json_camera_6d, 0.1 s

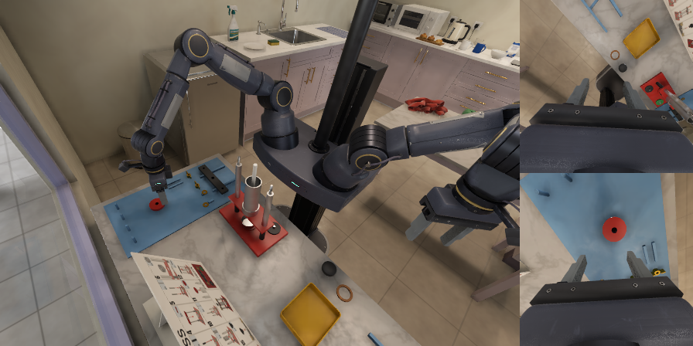R -350 71 841, -9 71 70, -37 -67 64, 75. L 352 132 483, -9 71 70, -99 -15 2, 63. Base. Camera 762, 9 -71 -70
{"right": {"position": [-0.350, 0.071, 0.841], "rotation": [-0.926, 0.200, -0.320, -0.368, -0.671, 0.644], "gripper": 0.075}, "left": {"position": [0.352, 0.132, 0.483], "rotation": [-0.121, 0.686, -0.717, -0.988, -0.151, 0.022], "gripper": 0.063}, "base": [0.000, 0.000, 0.000]}

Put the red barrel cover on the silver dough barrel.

{"right": {"position": [-0.383, 0.086, 0.864], "rotation": [-0.919, 0.207, -0.337, -0.384, -0.668, 0.638], "gripper": 0.075}, "left": {"position": [0.352, 0.132, 0.483], "rotation": [-0.121, 0.686, -0.717, -0.988, -0.151, 0.023], "gripper": 0.063}, "base": [0.000, 0.000, 0.000]}
